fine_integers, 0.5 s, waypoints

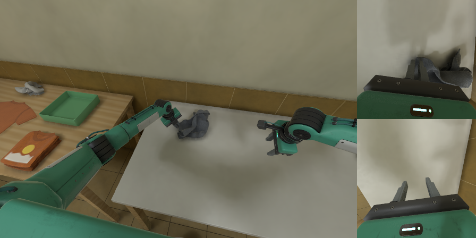R 553 -270 1022, 29 2 -96, 95 5 29, 50. L 767 155 817, 28 -30 -91, 61 -68 41, 10. Base. Head 12 46. Camera 134 15 1543, 68 14 -72, 20 -98 0
55325,-27005,102176,20145,21147,3200,5006,76742,15461,81738,25601,9862,2146,1032,0,0,0,2018,8006

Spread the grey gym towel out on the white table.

55366,-27057,102220,20150,21146,3206,5006,76750,15410,81491,25642,9888,2104,160,27,44,1,1997,8008
